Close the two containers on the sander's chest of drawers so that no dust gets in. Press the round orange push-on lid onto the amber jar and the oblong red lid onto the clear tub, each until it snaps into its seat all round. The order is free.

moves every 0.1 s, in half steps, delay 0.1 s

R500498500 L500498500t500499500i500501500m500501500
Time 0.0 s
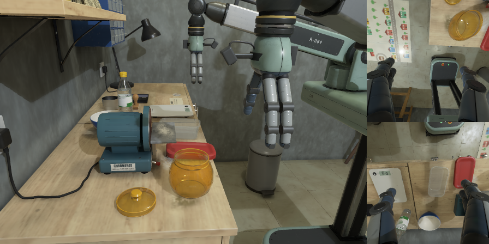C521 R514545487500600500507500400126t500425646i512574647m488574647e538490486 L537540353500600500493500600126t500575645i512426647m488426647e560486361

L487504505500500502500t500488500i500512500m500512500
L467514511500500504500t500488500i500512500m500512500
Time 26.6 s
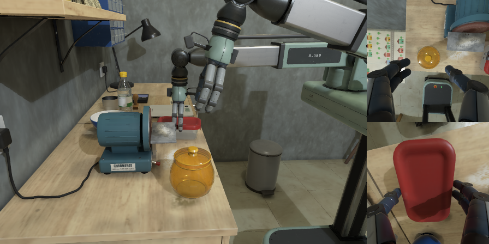C521 R499588473499600501493501400107t500435645i512560647m488560647e524525474 L513541390471595493492505600069t500544645i512457647m488457646e555489395

Rt500496501i500510499m500509499
Rt500500501i500502500m500502500
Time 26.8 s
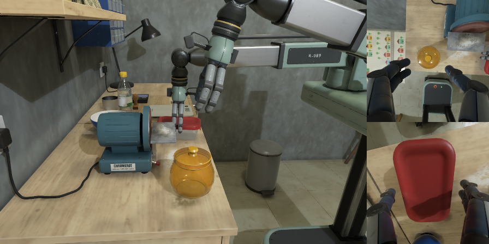C521 R499588473499600501493501400126t500425645i512573647m488573647e524526474 L513541390471595493492505600069t500544645i512457647m488457646e555489395

hold
Rt500499500
hold
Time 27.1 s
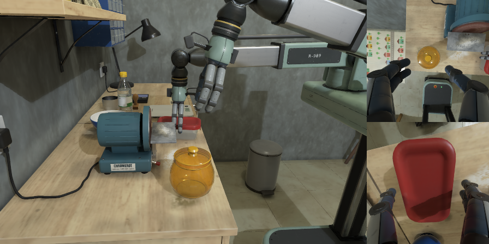C521 R499588473500600501493501400126t500425646i512574647m488574647e524526474 L513541390471595493492505600069t500544645i512457647m488457646e555489395

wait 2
R502484500
R502460502
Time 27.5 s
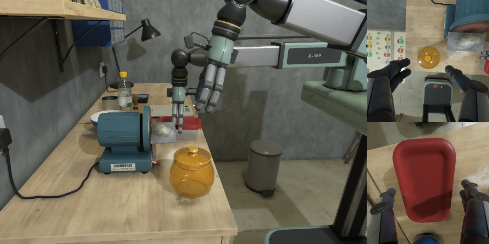C521 R499588473500600501493501400126t500425646i512574647m488574647e524526474 L513541390471595493492505600069t500544645i512457647m488457646e555489395

R507428507
R514398518
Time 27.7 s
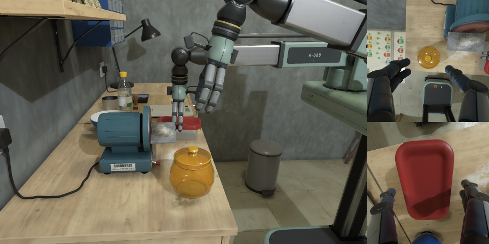C521 R499585473500600501493501400126t500425646i512574647m488574647e524524474 L513541390471595493492505600069t500544645i512457647m488457646e555489395

R525380529
R536374542
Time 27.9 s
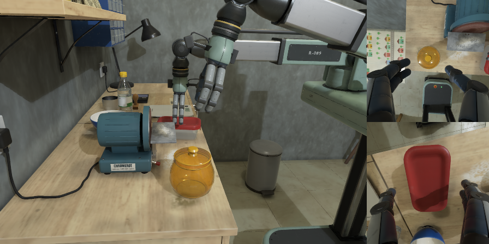C521 R500577474499600501493501400126t500425646i512574647m488574647e525519475 L513541389471595493492505600069t500544645i512457647m488457646e555489395

R540384544
R536404542
